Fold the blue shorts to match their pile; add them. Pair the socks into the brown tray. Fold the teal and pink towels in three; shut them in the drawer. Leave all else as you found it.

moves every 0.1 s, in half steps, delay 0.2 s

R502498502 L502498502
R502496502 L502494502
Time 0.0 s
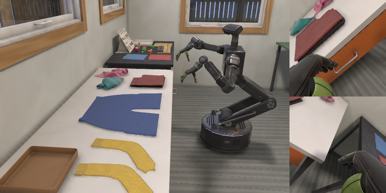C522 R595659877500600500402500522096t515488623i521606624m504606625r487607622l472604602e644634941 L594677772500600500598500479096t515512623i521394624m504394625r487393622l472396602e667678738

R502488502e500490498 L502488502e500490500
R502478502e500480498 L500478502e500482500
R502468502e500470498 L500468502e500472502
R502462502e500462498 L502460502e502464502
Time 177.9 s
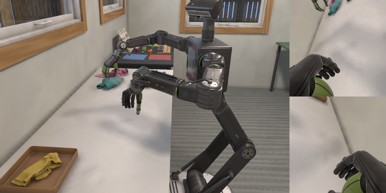C522 R442636679496600504425500434034t515522624i521571626m504571626r487572621l472574609e532577719 L487630535495600498542500409063t515492624i521414625m504414625r487414622l472412609e556586469

B495437490
B495435490
B495435490
B495433490
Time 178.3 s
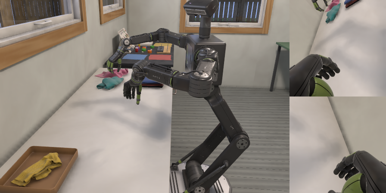C522 R446636710497600504423500436034t515522624i521571626m504571626r487572621l472574609e537577747 L486630565495600498539500408063t515492624i521414625m504414625r487414622l472412609e554586497

B495433490
B495433490
B495434489
B495435489
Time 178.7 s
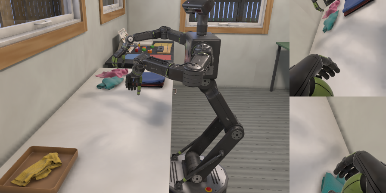C522 R451636743497600504421500438034t515522624i521571626m504571626r487572621l472574609e543577778 L487630597495600498536500407063t515492624i521414625m504414625r487414622l472412609e553586527

B496436490
B496437491
B495438491
B495441491
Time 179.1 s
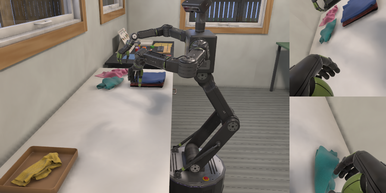C522 R457636777497600504419500441034t515522624i521571626m504571626r487572621l472574609e550577808 L488630630495600498533500406063t515492624i521414625m504414625r487414622l472412609e552586557

B496444491
B496447491
B496450492
B497453493
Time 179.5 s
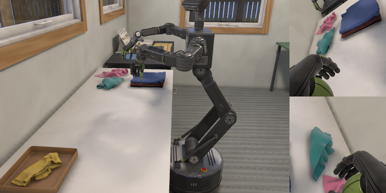C522 R464636807497600504418500443034t515522624i521571626m504571626r487572621l472574609e557577836 L491630659495600498531500405063t515492624i521414625m504414625r487414622l472412609e552586584

B497457494
B497462494
B498465494
B498469495
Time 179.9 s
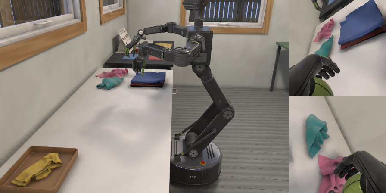C522 R469637831497600504416500445034t515522624i521571626m504571626r487572621l472574609e563577857 L493630682495600498528500404063t515492624i521414625m504414625r487414622l472412609e552586606

B498474496
B499479497
B499484498
B499489499
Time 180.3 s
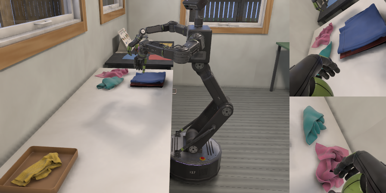C522 R473637846497600504416500446034t515522624i521571626m504571626r487572621l472574609e568577871 L495630697495600498527500404063t515492624i521414625m504414625r487414622l472412609e553586620

B499494499
hold
hold
hold
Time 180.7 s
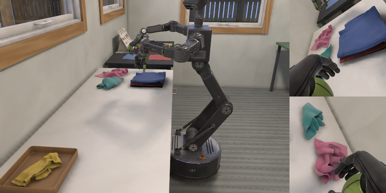C522 R475637852497600504415500447034t515522624i521571626m504571626r487572621l472574609e569577876 L495630703495600498527500404063t515492624i521414625m504414625r487414622l472412609e554586626

hold
hold
R488486466t500496500i500505500m500505500r500504500l500505500 L470490511500486500500t500496500i500504500m500504500r500504500l500504500
R475474428500498500500t500490500i500511500m500511500r500510500l501508500 L438482518500472500500t500490500i500505500m500502500
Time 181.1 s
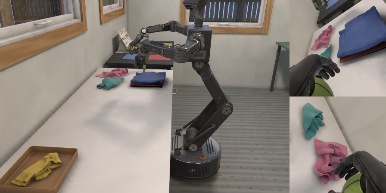C522 R475636851497600504415500447034t515522624i521571626m504571626r487572621l472574609e569577876 L495630703495600499527500404063t515492624i521414625m504414625r487414622l472412609e553586626

R467468411 L424480519500468500500t500497500i500503500m500503500
R466468413500498500500l500505500e452476468 L424480519500468500500t501488499i500507500m500504500
R468468413l500503500e451474464 L427478521498468502500t500502500i500499500m500501500
R472468414500498500500e452478462 L429478522498468502500t500504500i500498500
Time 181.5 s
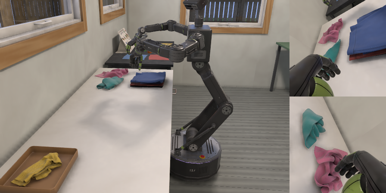C522 R470632839497600504416500446051t515514624i521580626m504580626r487580622l473581609e563575873 L484627706496600498542500409053t515486624i521419625m504417625r487418622l472416610e546587630

R473470416l500501500e451482458 L429478522500468502500m500499500
R471468416500498500500e450480452 L427480523500468502500
R469468417e449484448 L427480521498468502500
R469470417500498502500e453482445 L427478521498468502500
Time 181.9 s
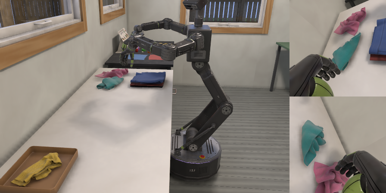C522 R463626821497600505417500445055t515512624i521582626m504582626r487582621l473584609e553570864 L468623710497600497562500422054t515487624i521418625m504418625r487418622l472416609e535586639

R471470416498498502500 L427478521498468502500
R474472422498498500500 L433480521498470502500
R485482452 L462486513500480502500
R496492484 L489494505
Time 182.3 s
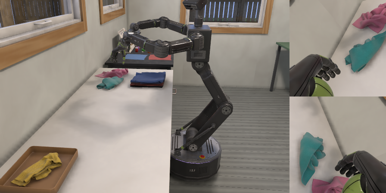C522 R456620802497600504417500444055t515512624i521582626m504582626r487582621l472584609e543565853 L451619715497600496579500439055t515488624i521418625m504418625r487418622l472416609e525583650

hold
hold
hold
L502498502
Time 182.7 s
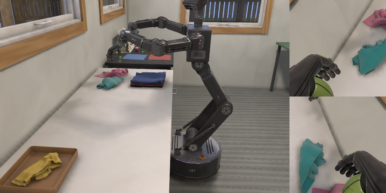C522 R454618796497600504418500443055t515512624i521582626m504582626r487582621l472584609e539565848 L445618716497600496585500447055t515488624i521418625m504418625r487418622l472416609e522582654

R502500502
hold
hold
hold
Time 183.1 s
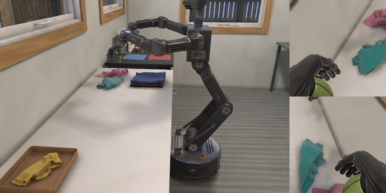C522 R454618796497600504418500443055t515512624i521582626m504582626r487582621l472584609e540565848 L445618716497600496584500446055t515488624i521418625m504418625r487418622l472416609e522582654

R502502502 L504500499
R502512502e497514497 L502512500e497508505
R502528502e497528497 L502530502e497524505
R504542501e497540497 L502542502e497538505
R504546499e497546497 L504546501e497544505
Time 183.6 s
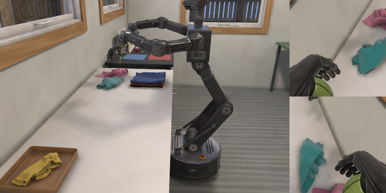C522 R454620796497600504418500443055t515512624i521582626m504582626r487582621l472584609e540566848 L446620716497600496584500446055t515488624i521418625m504418625r487418622l472416609e522583654

R502542500e497548497 L504542499e497546505
R502538500e497544497 L502536500e497542505
R502534502e497542497 L502534500e497538505
R504538501e497544497 L502538502e497540505
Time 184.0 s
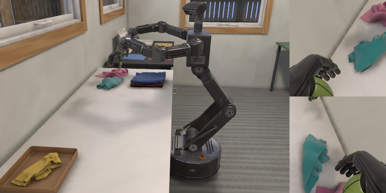C522 R454630796497600504418500443055t515512624i521582626m504582626r487582621l472584609e539575848 L446630716497600496584500446055t515488624i521418625m504418625r487418622l472416609e522592654

R504540501e497546497 L502540502e497544505
R502538502e497546497 L502538502e497544505
R502530502e497542497 L502530502e497542505
R502516500e497528497 L502516502e497526505
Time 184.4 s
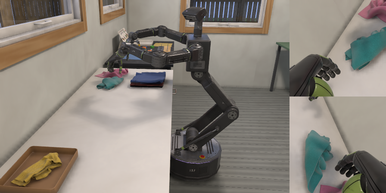C522 R454640796497600504418500443055t515512624i521582626m504582626r487582621l472584609e540584848 L446639716497600496584500446055t515488624i521418625m504418625r487418622l472416609e522601654

L502504500
hold
hold
hold
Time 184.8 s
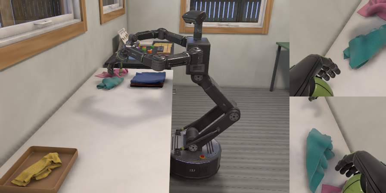C522 R454642796497600504418500443055t515512624i521582626m504582626r487582621l472584609e540590848 L446643716497600496584500446055t515488624i521418625m504418625r487418622l472416609e522607654

hold
R504500499 L504498499 B500500499
R503500493500498500500 L507498494 B501500497
R503498487 L511498487498498500500 B502501494
R502498481500496500500 L514498480500496500500 B504502490
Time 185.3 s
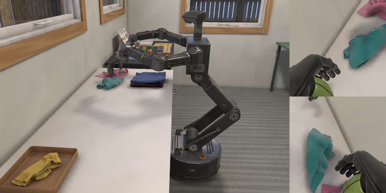C522 R454643796497600504418500443055t515512624i521582626m504582626r487582621l472584609e540590848 L446643716497600496584500446055t515488624i521418625m504418625r487418622l472416609e522607654

R503498477500494500500 L516498472500494500500 B505502487
R504498470500494500500 L520498469500494500500 B505502485
R505498466500494502500 L523498466500492500500 B506503483
R506496462500492502500 L528496461500492500500 B507503480
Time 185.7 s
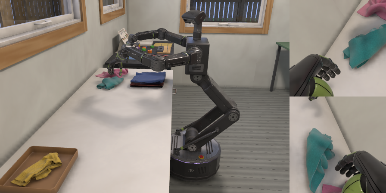C522 R454643796497600504418500443055t515512624i521582626m504582626r487582621l472584609e539590848 L446643716497600496584500446055t515488624i521418625m504418625r487418622l472416609e521607652

R503498460500492500500 L527498457500492498500 B508503479
R503500460500490500500 L527498457500492498500 B508503478
R505500460500490500500e487496478 L527498457500490500500 B508503478
R507498459500492500500 L530496458500490500500 B508503478
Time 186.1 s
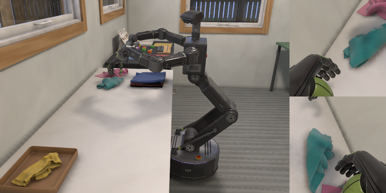C522 R454643796497600505418500443055t515512624i521582626m504582626r487582621l472584609e540590847 L446643716497600496584500446055t515488624i521418625m504418625r487418622l472416609e517607649

R506496462500492500500 L530496460500492500500 B507503479
R504496464500492500500 L528498461500494500500 B507503480
R505498466498492500500 L525498464500494500500 B506503482
R504498470498494500500 L520498471500494498500 B506502484
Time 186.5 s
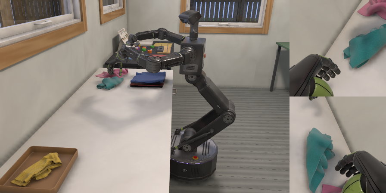C522 R454643796497600505418501443055t515512624i521582626m504582626r487582621l472584609e540589847 L446643716497600496584500447055t515488624i521418625m504418625r487418622l472416609e514607646

R505498476500496500500 L517498476500494498500 B505502486
R504498483500496500500 L516496482500496500500 B504502489
R503498487 L511498487498496500500 B502501493
L508498492 B501500496
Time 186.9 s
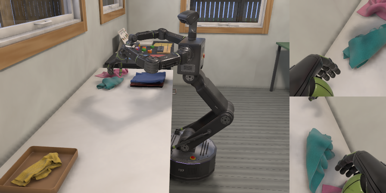C522 R454643796497600504418500443055t515512624i521582626m504582626r487582621l472584609e540590846 L445643716497600496584500446055t515488624i521418625m504418625r487418622l472416609e511607644

L504496499500500500500
L502496502
hold
hold
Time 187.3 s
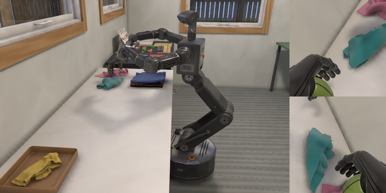C522 R454643796497600504417500444055t515512624i521582626m504582626r487582621l472584609e540590846 L446643716497600495584500446055t515488624i521418625m504418625r487418622l472416609e510607644

hold
hold
R502506500500512500500t500505500i500496500m500495500r500495500l500495500 L492500518499514504500r500499500l500499500
R500514498502524502500i500495500 L481504533497526507500
R500516498502528502500t500505500i500495500m500495500r500495500l500495500 L478508538496532509500
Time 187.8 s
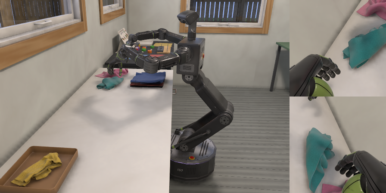C522 R454643796498600504417500445055t515512624i521582626m504582626r487582621l472584609e540590846 L445643717497600495584500445055t515488624i521418625m504418625r487418622l472416609e510607644

R500516498502530502500i500498500m500499500 L478506538496532509500
R500516498502530500500t501514498i500493499m500496499 L478506538496532509500
R500516498502528500500t500504499i500497499m500498499 L478506538496532509500
R500516498502528502500t500498500i501500500m500499500e490484476 L478506538496530509500
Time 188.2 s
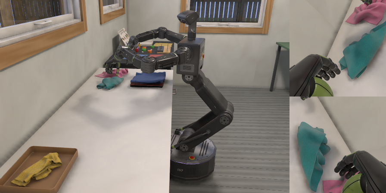C522 R453647796498600507407501464044t515518624i521577626m504577626r487576622l472578609e540587844 L439645725490599494568503427055t515488624i521418625m504418625r487417622l472415609e506609649

R502516498504528501500i500503500e489482472 L478506538498530509500
R500516498504530499500t500496501 L480506537498532509500
R500516498502530500500 L480506537496532509500
R500516498502528502500 L478506538496532509500
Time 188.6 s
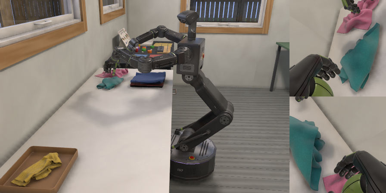C522 R452651795500600509401501485041t515519624i521575625m504575625r487576622l472578609e538583839 L434647733482598495548504413055t515488624i521418625m504418625r487417622l472415609e501610656

R500516498502528502500 L478506538496532509500
R500518498502528500500e483522477 L477506536496530509500
R500518498502528500500e483524477 L477506536496532509500
R500518498502530500500 L478506538496532509500
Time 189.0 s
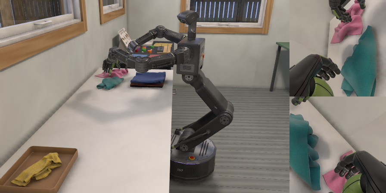C522 R452655795501599511400501507042t515518624i521576625m504575625r487576622l472578609e535583834 L428649741475597497526503403055t515488624i521418625m504418625r487417622l472415609e496612664

R500516498504528501500 L477504536496532509500
R502516498504528501500 L477504536496532509500
R502514498502526500500 L481506533498528509500
R500508500502516500500 L490502521499518506500
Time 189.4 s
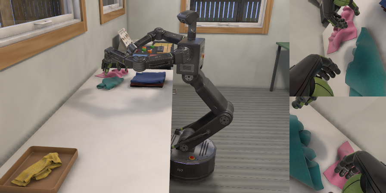C522 R451660794504599512404500529042t515518624i521576625m504575625r487576622l472578609e532587828 L422650749469595501501501400055t515488624i521418625m504418625r487417622l472415609e491614675

R502502502 L497498507498506502500
L502496502
hold
hold
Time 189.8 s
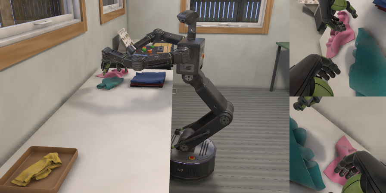C522 R451662794505599513408500538042t515518624i521576625m504575625r487576622l472578609e530589824 L419651753466594503490500400055t515488624i521418625m504418625r487417622l472415609e489614683

hold
L500506498514500499500
L495514497528500498500
L495518495532500497500e509532484
L495516497532500497500
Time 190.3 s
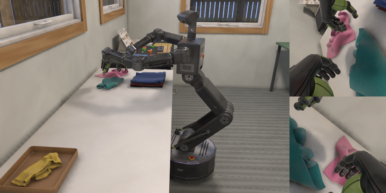C522 R451661794505599513407500538042t515518624i521576625m504575625r487576622l472578609e530589824 L419652753466594507490504401055t515488624i521418625m504418625r487417622l472415609e490615682

L495518497532500497500
L495518497532500497500
L494518499530500497500
L494518499530500497500
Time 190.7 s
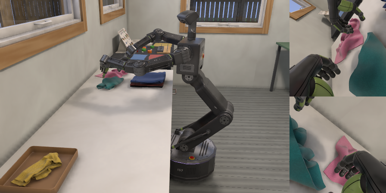C522 R451661794505599513407500538042t515518624i521576625m504575625r487576622l472578609e530589824 L417656752469590530491528405055t515488624i521418625m504418625r487417622l472415609e492623679

L495518497532500497500
L497518497530500497500
L498518500518500498500
L501516504
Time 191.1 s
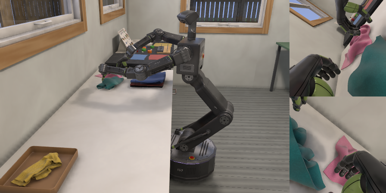C522 R451661794505599513407500538042t515518624i521576625m504575625r487576622l472578609e530589824 L415660752471581551492550414055t515488624i521418625m504418625r487417622l472415609e494632681

L503514505
L501514506
L501514504
L501512504
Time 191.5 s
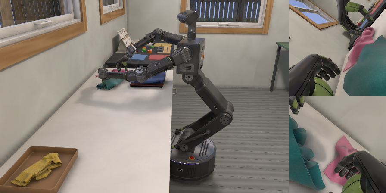C522 R451661794505599513407500538042t515518624i521576625m504575625r487576622l472578609e530589824 L415664753471577557492557419055t515488624i521418625m504418625r487417622l472415609e494635684

L503514503
L503512505
L503506503
hold
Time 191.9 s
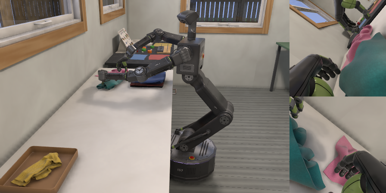C522 R451661794505599513407500538042t515518624i521576625m504575625r487576622l472578609e530589824 L414668753471577557492557418055t515488624i521418625m504418625r487417622l472415609e494636687

L504496501
hold
Lt500495500i500505500m500505500r500505500l500504500
hold
L506496501t500495500i500505500m500505500r500505500l500504500
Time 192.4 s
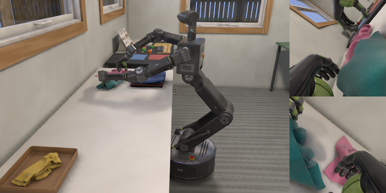C522 R451661794505599513407500538042t515518624i521576625m504575625r487576622l472578609e530589824 L414669754471577557492557418055t515488624i521418625m504418625r487417622l472415609e494636688

L507494503t500496500i500505500m500505500r500505500l500504500
Lt500496500m500505500r500505500l500504500
L507496503t500496500i500504500m500505500r500505500l500504500
Lt500496500i500504500m500505500r500505500l500504500
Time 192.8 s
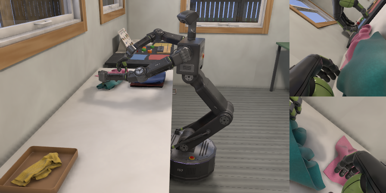C522 R451661794505599513407500538042t515518624i521576625m504575625r487576622l472578609e530589824 L414669754471577557492557418043t515483624i521424625m504425625r487423622l472421610e494636688

L506494501t500496500i500504500m500505500r500505500l500504500
L506494501t500496500i500504500m500505500r500505500l500504500
L507496503t500496500i500504500m500505500r500506500l500505500
L507496503t500496500i500504500m500505500r500506500l500505500
